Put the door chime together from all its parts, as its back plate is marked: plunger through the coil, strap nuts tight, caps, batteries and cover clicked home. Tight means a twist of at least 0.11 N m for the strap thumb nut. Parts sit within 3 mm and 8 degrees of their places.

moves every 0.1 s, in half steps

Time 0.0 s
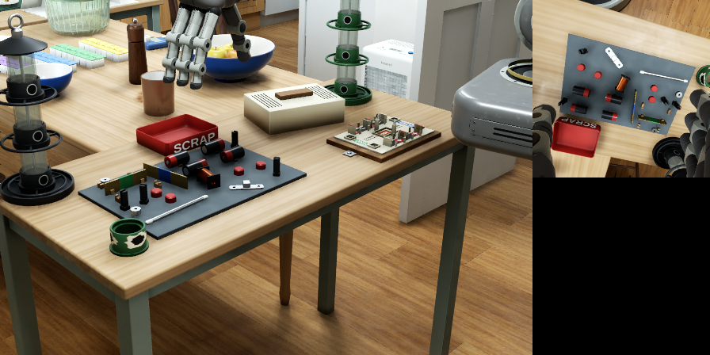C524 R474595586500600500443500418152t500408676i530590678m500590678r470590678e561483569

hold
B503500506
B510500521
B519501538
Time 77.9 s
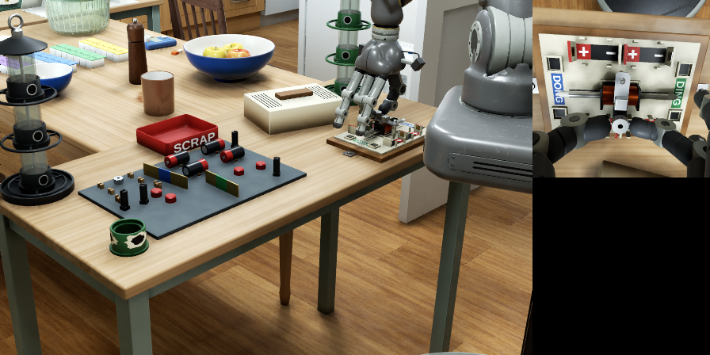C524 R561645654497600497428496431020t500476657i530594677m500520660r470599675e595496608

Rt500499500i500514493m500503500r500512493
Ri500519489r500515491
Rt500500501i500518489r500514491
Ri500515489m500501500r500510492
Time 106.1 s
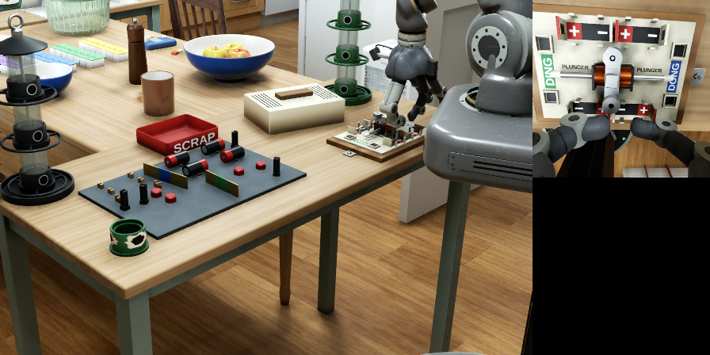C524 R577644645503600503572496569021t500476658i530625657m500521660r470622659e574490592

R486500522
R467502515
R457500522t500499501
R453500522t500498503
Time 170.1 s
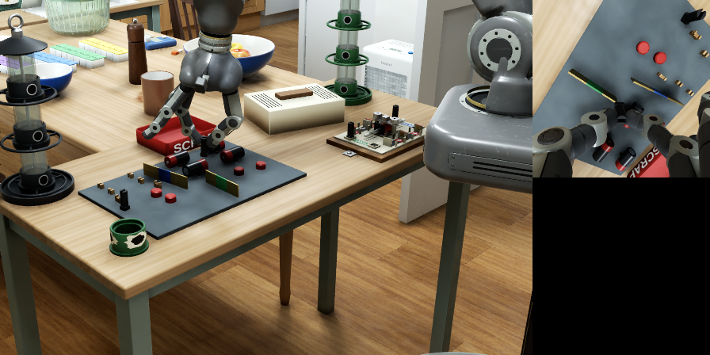C524 R471630588487599507404486522007t500484675i530602674m500514678r470598675e553495582

R601500570504514500500e564468499
R600500568505516502500e559470490
R599500566507516501500e558474486
R600500568507516501500
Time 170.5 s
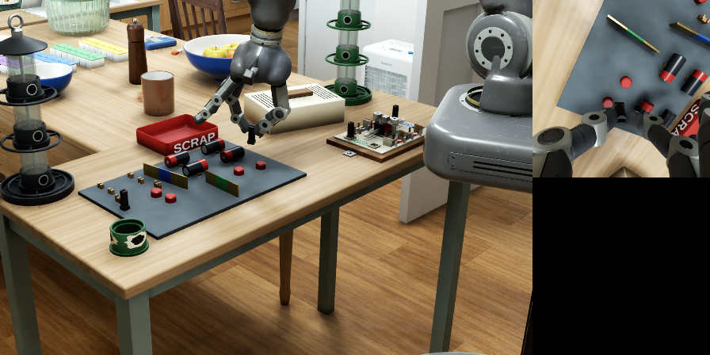C524 R494630603486598513407483533007t500484675i530602674m500514678r470598675e567488580

R601500570507518501500
R600500568507518501500
R599500566506516499500
R600500568506516499500
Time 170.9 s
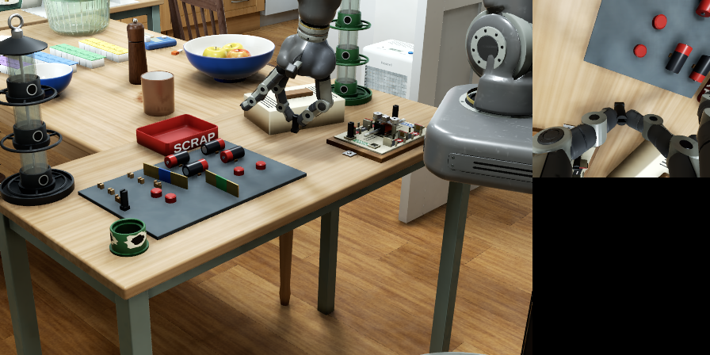C524 R517631619487597519412480544006t500484675i530602674m500514678r470598675e578484577

R602500567507516501500
R603500565507516501500
R604498562506516499500
R604498562506516499500
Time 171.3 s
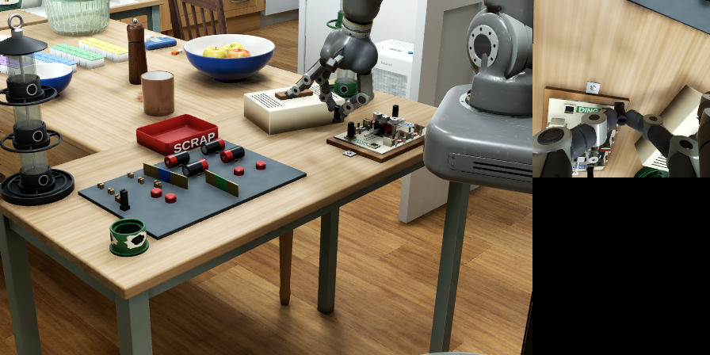C524 R540631633488596525419476553006t500484675i530602674m500514678r470598675e586483575

R606500561508516498500
R607500559506516499500
R609498553506514499500
R610500551506514499500
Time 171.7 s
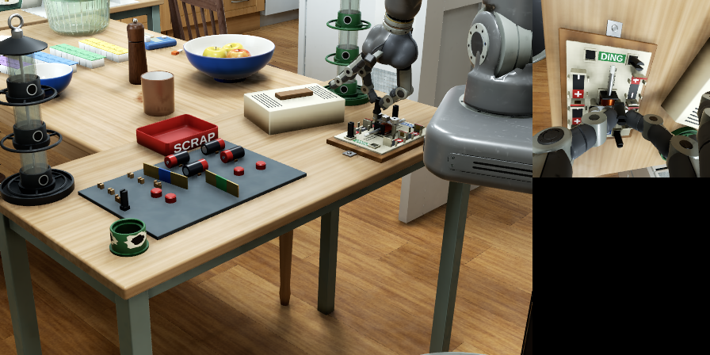C524 R563631646491595531425473561006t500484675i530602674m500514678r470598675e592482576

R606504548506512499500
R595516544505510497500
R581530537504508498500
R555536523502506499500
